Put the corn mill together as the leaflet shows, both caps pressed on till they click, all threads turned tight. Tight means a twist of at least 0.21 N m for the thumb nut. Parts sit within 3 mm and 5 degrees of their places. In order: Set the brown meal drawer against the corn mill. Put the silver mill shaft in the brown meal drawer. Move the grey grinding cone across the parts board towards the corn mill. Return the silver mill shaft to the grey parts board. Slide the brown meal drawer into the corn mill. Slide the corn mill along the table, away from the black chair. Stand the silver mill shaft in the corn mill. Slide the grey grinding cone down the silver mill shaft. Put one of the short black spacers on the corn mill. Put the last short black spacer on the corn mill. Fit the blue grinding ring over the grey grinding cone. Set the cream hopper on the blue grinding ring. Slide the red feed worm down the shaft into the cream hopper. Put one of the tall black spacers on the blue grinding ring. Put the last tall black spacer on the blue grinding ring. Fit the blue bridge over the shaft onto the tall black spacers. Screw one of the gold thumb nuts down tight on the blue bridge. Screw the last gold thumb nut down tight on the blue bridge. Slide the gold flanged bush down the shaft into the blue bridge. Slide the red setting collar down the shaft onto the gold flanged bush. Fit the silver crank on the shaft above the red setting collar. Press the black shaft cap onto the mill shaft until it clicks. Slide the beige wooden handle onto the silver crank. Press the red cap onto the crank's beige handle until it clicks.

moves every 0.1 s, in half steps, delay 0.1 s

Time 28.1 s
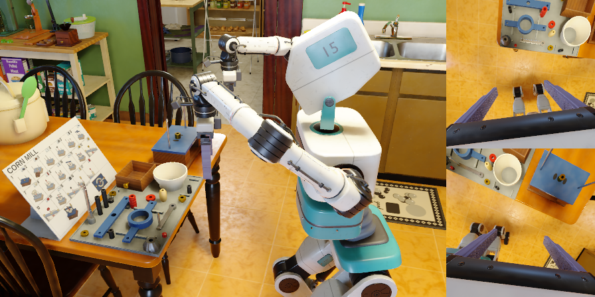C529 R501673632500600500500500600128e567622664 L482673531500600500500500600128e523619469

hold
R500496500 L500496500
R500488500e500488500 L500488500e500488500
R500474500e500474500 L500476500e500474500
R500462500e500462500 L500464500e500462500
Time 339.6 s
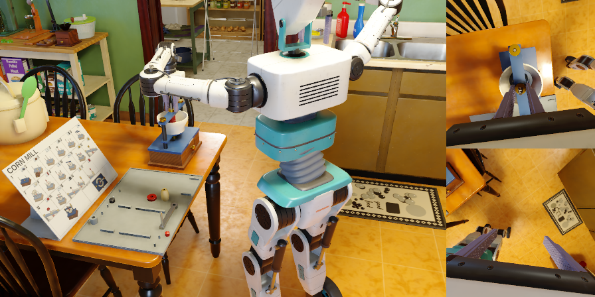C529 R595632710500600500586500551128e655580669 L438688671499600500596500472029e435627597

hold
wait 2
L500500500500500500516
hold
hold
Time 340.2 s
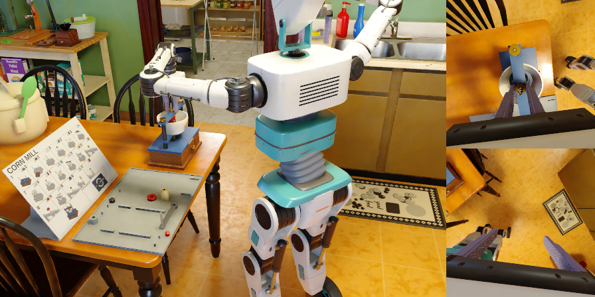C529 R595632710500600500586500551128e655580669 L438689671500600500596500472031e435628596

L500500500
hold
hold
L500476500
L499452497
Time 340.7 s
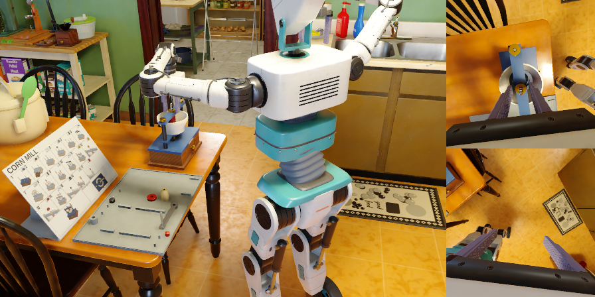C529 R595632710500600500586500551128e655580669 L438688671500600500596500472045e435628596

L498432488500502500500
L495430472498506499512
L489458441500514500500
L485494410500520500500
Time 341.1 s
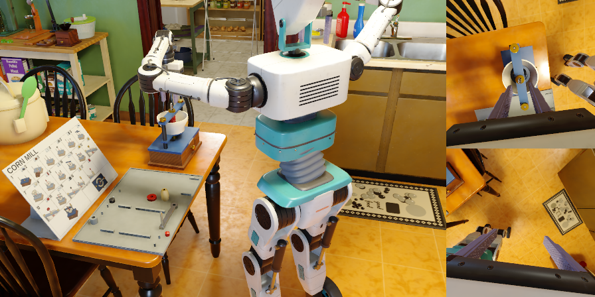C529 R595632710500600500586500551128e655580669 L437674667500600500595501469045e434623595

L482516396498522499500e475508402
L482524396498522499500e482510396
L483528399498522499500e489516399
L483534399498522499500e497516401
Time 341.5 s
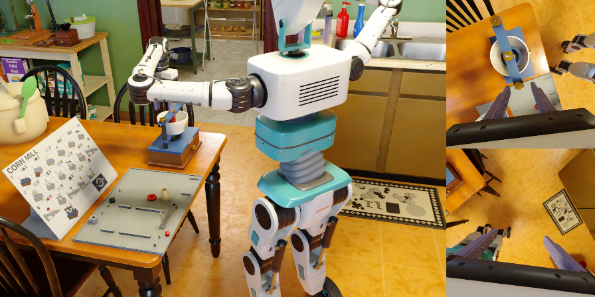C529 R595632710500600500586500551128e655580669 L434678645499600501589501454057e429624574

L482544405498520499500
L485556410499520497500
L486564417498518499500
L486570422498516499500
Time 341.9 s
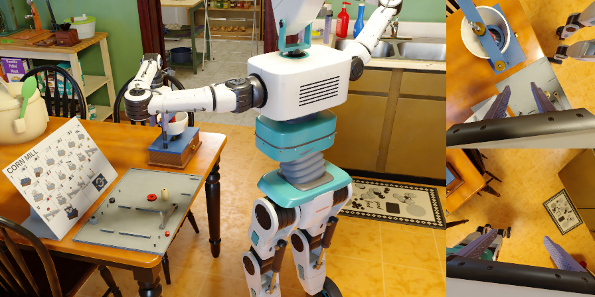C529 R595632710500600500586500551128e655581669 L430688625500600501581501441057e430628552

L488572423498516499500
L486572422500518500500
L486572422500518500500
L486572422500516500500
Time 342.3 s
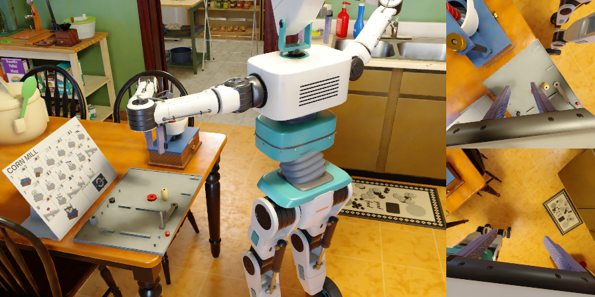C529 R595632710500600500586500551128e655581669 L427704608500600500572500431057e436630535

L485572424500516500500
L486572426500516500500
L488572433500514500500
L489572445500512500500
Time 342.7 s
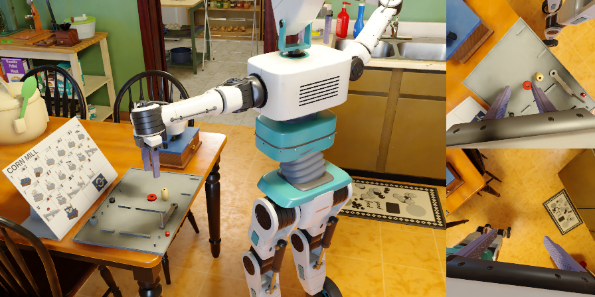C529 R595632710500600500586500551128e655581669 L425720591500600500563500422057e442629523

L494560463500508500500
L497544481
L499522493
L499506497
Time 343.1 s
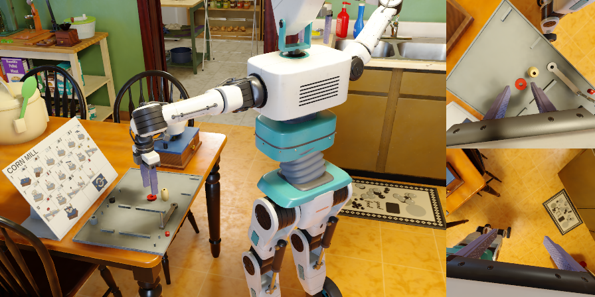C529 R595632710500600500586500551128e655581669 L424732584501600500559500419057e444628521

hold
hold
L500514500
L500528500
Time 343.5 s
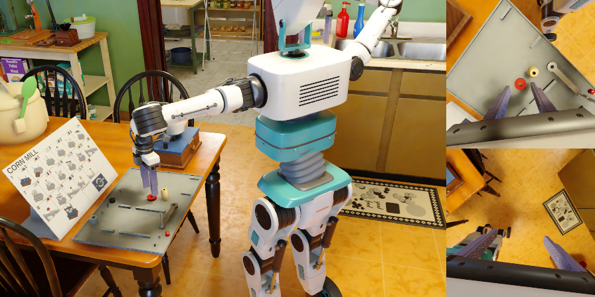C529 R595632710500600500586500551128e655581669 L423732584500600500559500420057e444628522

L500534500
L500534500
L502526501
L500518500
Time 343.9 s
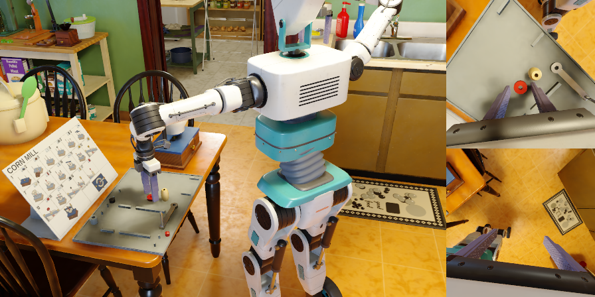C529 R595632710500600500586500551128e655581669 L424739584500600500559500420057e442629524

L500508500
hold
hold
L500500500500502500460
L500500500500502500460
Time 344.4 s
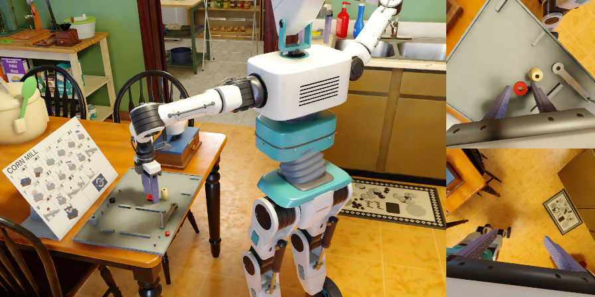C529 R595632710500600500586500551128e655581669 L424741584500600500559500420057e441630525

L500500500500500500460
hold
L500500500500500500460
L500500500500500500490
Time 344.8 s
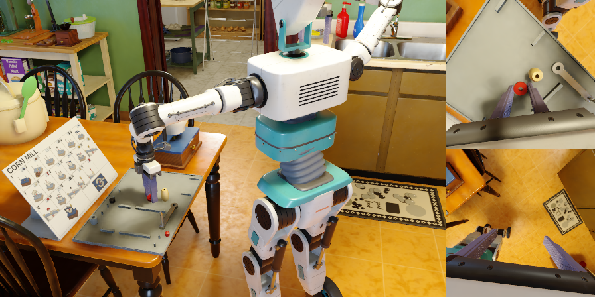C529 R595632710500600500586500551128e655581669 L424741584500600500559500419037e441630525

L500500500500500500490
L500500500500500500490
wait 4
L500476500
L500450500
L500426504e519492471
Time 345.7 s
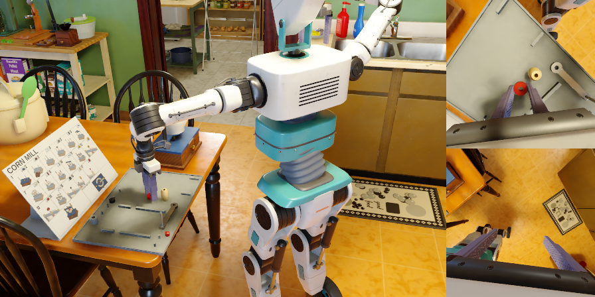C529 R595632710500600500586500551128e655581669 L424737584500600500559500419037e441629525

L503414512500498500500e516500472
L506414535500492500500
L511422559498486499500
L515428576498484499500
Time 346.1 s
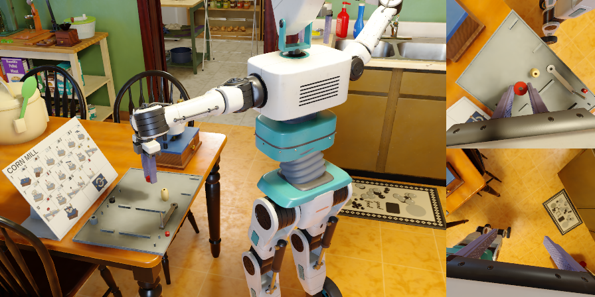C529 R595632710500600500586500551128e655580669 L424720589500600501562501422037e445628520

L515428581500482500500
L515428581500482500500
L515428581501482498500
L515430581501484498500
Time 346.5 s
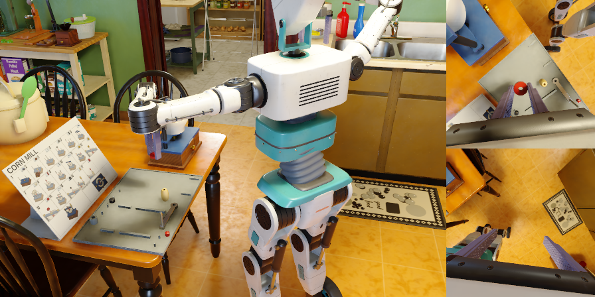C529 R595632710500600500586500551128e655580669 L428704607500600500572500431037e438630530

L513430580500484500500
L513430580500482500500
L515430581500482500500
L514434583500482500500e486480588
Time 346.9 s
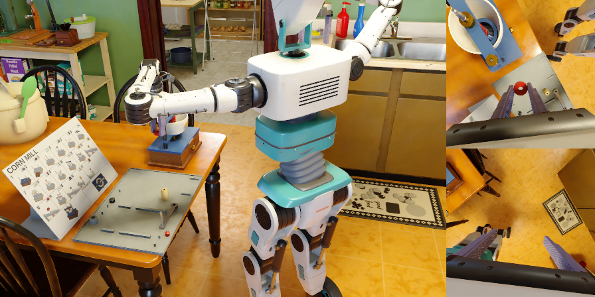C529 R595632710500600500586500551128e655580669 L430688624500600500581500441037e431630547

L515436585500482500500
L515440590500482500500
L516446592502480501500
L516448592502480501500
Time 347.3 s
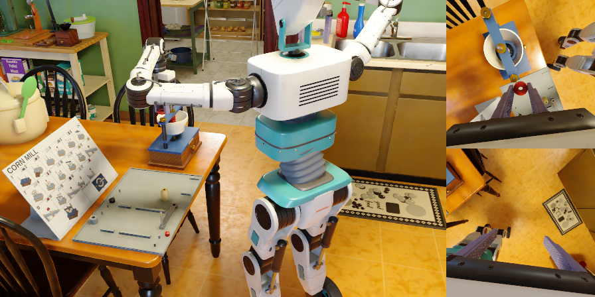C529 R595632710500600500586500551128e655580669 L434674643501600500588499453037e429625568

L517448590502480501500
L515450590502482501500
L514454583502482501500e530466585
L511464564501486503500e528468560
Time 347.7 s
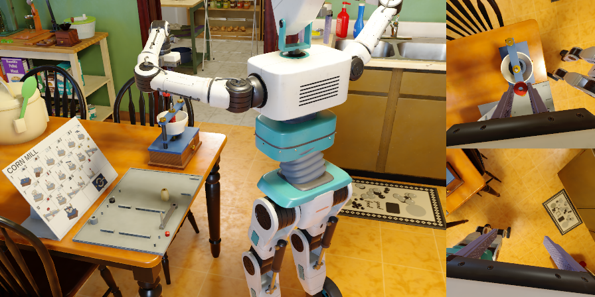C529 R595632710500600500586500551128e655580669 L437663663501600500594499466037e433620589

L508476543501490503500e522472540
L504488521e512484518
L499496506
hold
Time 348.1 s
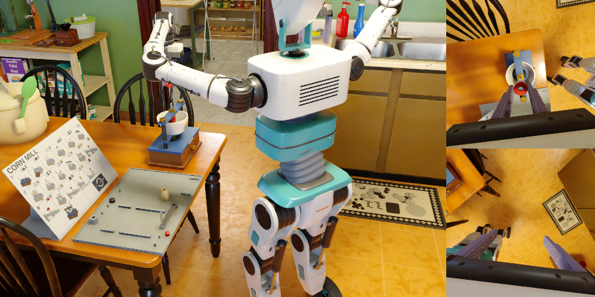C529 R595632710500600500586500551128e655580669 L439659671500600500596500472037e438614599

hold
L500524500
L500548500
L497566501
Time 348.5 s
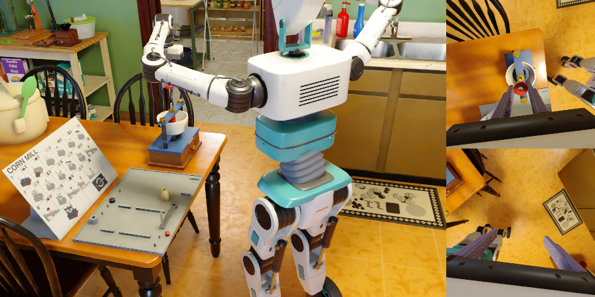C529 R595632710500600500586500551128e655580669 L438662671500600500596500472037e437615599

L497568501
L500560500
L500548500
L500536500
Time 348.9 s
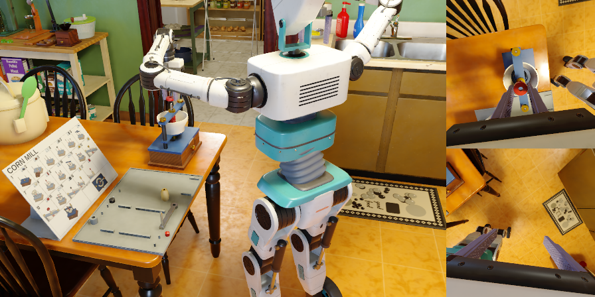C529 R595632710500600500586500551128e655581669 L438676671500600500596500472037e436621597

L500526500
L500522500e498504495
L500526500e498504495
L500528500
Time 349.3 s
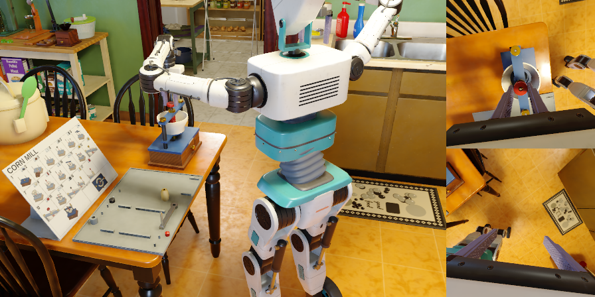C529 R595632710500600500586500551128e655580669 L438682671500600500596500472037e435624596

L500526500
L500516500
hold
hold
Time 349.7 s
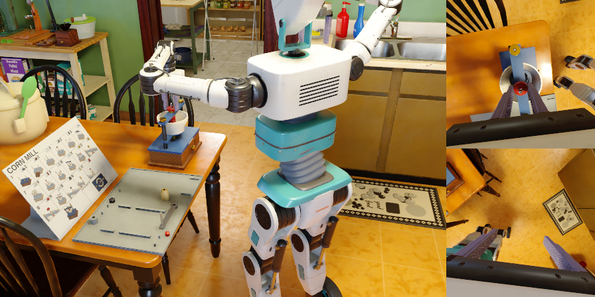C529 R595632710500600500586500551128e655580669 L438686671500600500596500472037e435626596

L500500500500500500515
hold
hold
hold
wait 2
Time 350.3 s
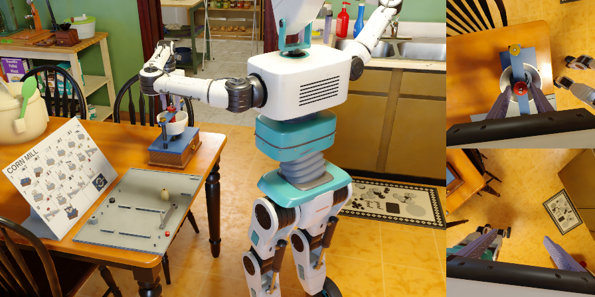C529 R595632710500600500586500551128e655580669 L438686671500600500596500472052e435626596

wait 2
L500476500
L499452497
L500440489500492500500
L501446478500484500486
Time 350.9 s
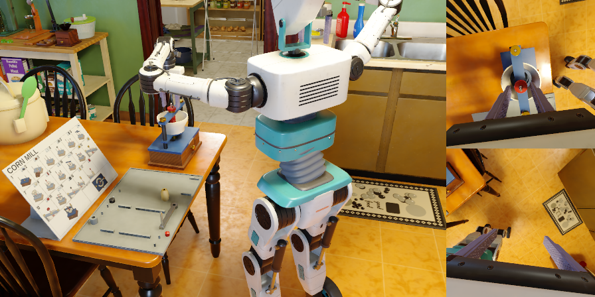C529 R595632710500600500586500551128e655580669 L438681671500600500596500472052e435624596

L500468465500476500500
L501492452498468499500
L501504452499464497500
L501508457501462498500e488498458
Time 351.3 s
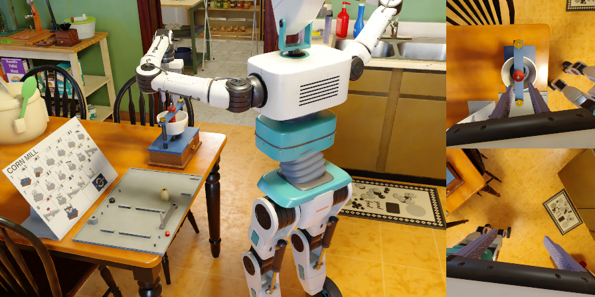C529 R595632710500600500586500551128e655580669 L438674664499600500599501489038e433622590

L501512457500462500500
L503514453498464499500
L502514451498464499500
L501516452498464499500
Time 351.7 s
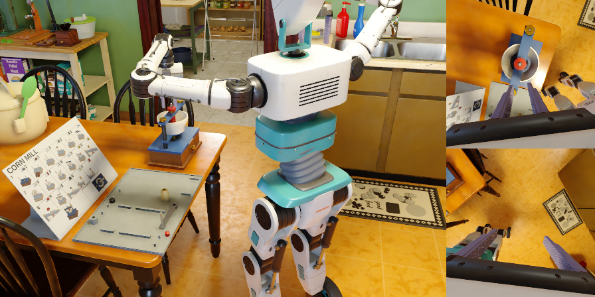C529 R595632710500600500586500551128e655581669 L439676654500600501598500518038e430622580

L501518452498464499500
L502518451500464500500
L502518451501464498500
L501520452499464497500
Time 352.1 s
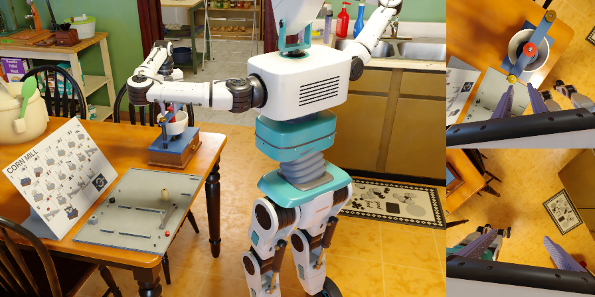C529 R595632710500600500586500551128e655581669 L439680643499600500590501544038e429625569

L500522454498464499500
L500524454500464500500
L501524452500464500500
L501526452498464499500
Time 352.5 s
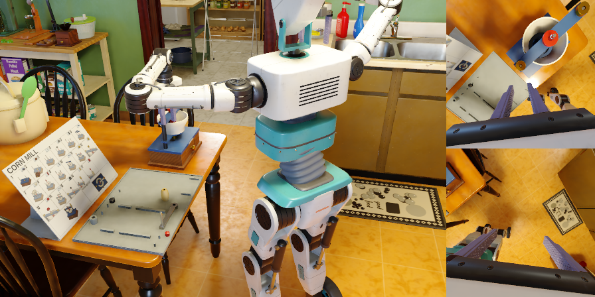C529 R595632710500600500586500551128e655581669 L439685633500600501574500567038e429627559

L503528453498464499500
L503528453500464500500
L502528451500464500500
L500528450501464498500
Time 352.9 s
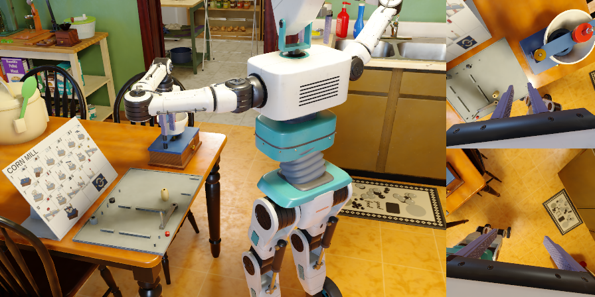C529 R595632710500600500586500551128e655581669 L440691623499600500553500585038e431629548

L500532445499462497500
L502530446498466499500
L502518466500480500500
L500506489
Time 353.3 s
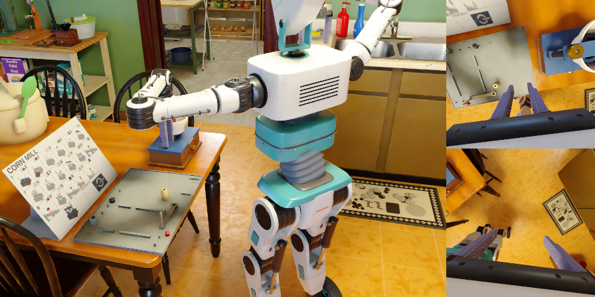C529 R595632710500600500586500551128e655581669 L440697611500600500528500596038e435630536

hold
hold
L500508485500484500500
L501518468500468500500
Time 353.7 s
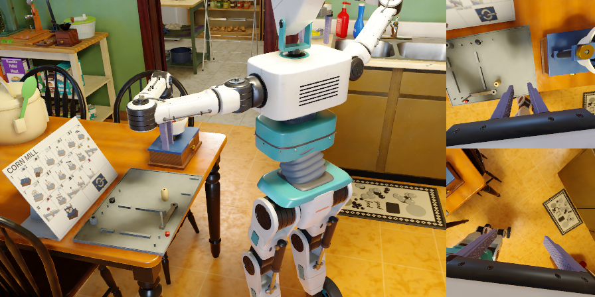C529 R595632710500600500586500551128e655581669 L440698610500600500525500597038e436630534

L502524460500464500500
L501524457500464500500
L500526454500464500500
L500526454500464500500
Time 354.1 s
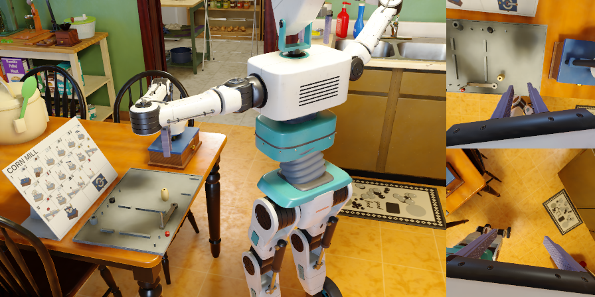C529 R595632710500600500586500551128e655581669 L440703602500600500500500600038e440629527

L503526453498464499500e527500459
L501526452498464499500e528502460
L501526452500462500500e530500461
L501526452500462500500
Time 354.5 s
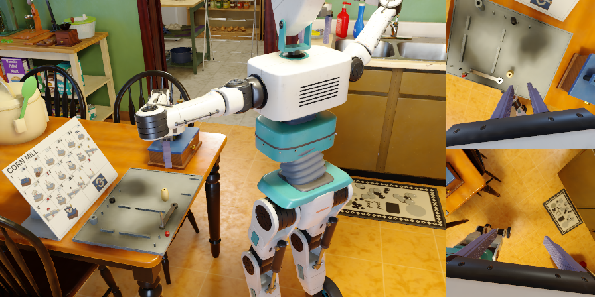C529 R595632710500600500586500551128e655581669 L441708591500600500473500596038e447629518

L501528452500464500500
L501528452500464500500
L501528452500464500500
L501526452500464500500
